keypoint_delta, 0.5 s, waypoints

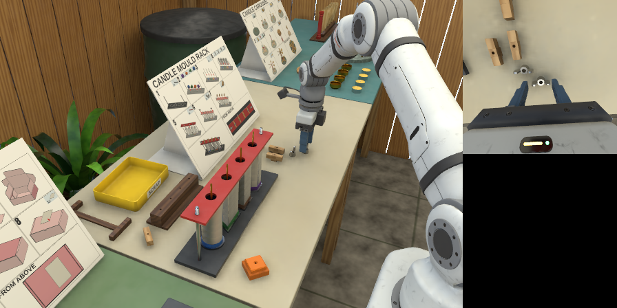R 229 653 1051, 1 100 0, 42 0 91, 49. Base. Camera 686, 0 55 84, 100 -1 0

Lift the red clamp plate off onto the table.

R466394456470501489529500509 B500500500
